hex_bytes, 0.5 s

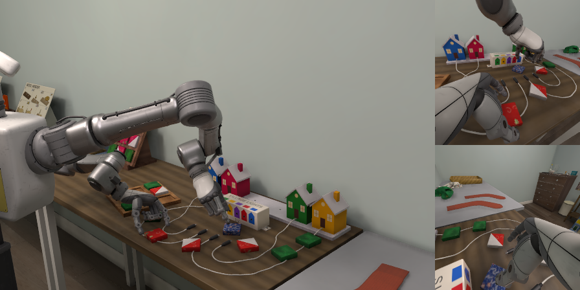R 0 661 1426, 51 86 0, -5 3 -100, 51, tips 11 5 134, 17 97 136, 7 47 80, -11 44 71. L -237 703 1438, 34 79 -52, -82 -3 -58, 52, tips 11 -5 134, 17 -98 135, 7 -47 80, -11 -43 71. Base. Camera 745, -1 29 96, 100 5 0

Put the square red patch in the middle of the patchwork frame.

971B68A5B9369096318098008008008008008008008008008008008008008008008008008007FC800800800800800800800800800800800800800800800
